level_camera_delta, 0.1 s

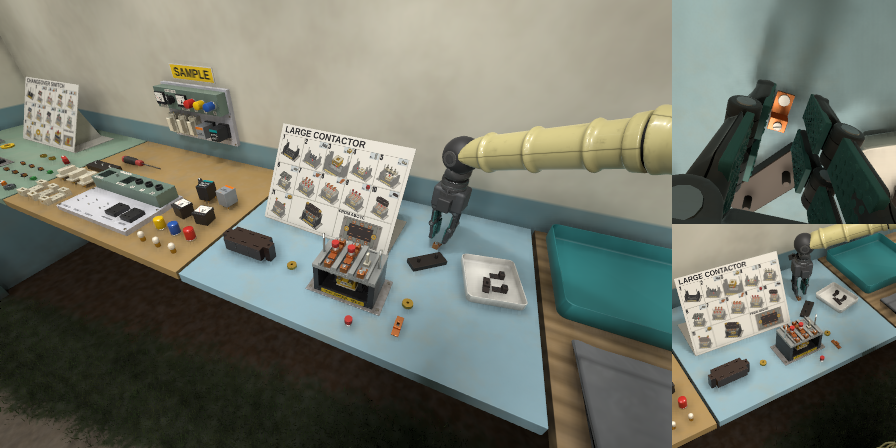R 297 528 660, 1 100 0, 77 0 -64, 25. Base. Camera 580, 0 60 80, 100 0 0

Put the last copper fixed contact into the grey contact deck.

R500507501500501500507 B500500500
